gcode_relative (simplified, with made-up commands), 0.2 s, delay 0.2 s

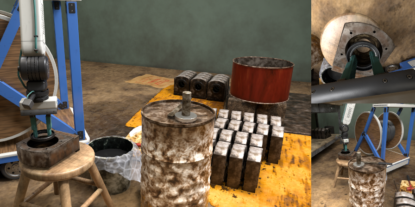R 113 -629 376, 0 0 -100, -98 20 0, 33. Camera 68 -1653 807, 39 86 -32, 91 -41 2

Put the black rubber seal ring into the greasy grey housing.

G91 G1 X-0.2 Y0.0 Z0.0 A0.0 B0.0 C0.0 S50.3
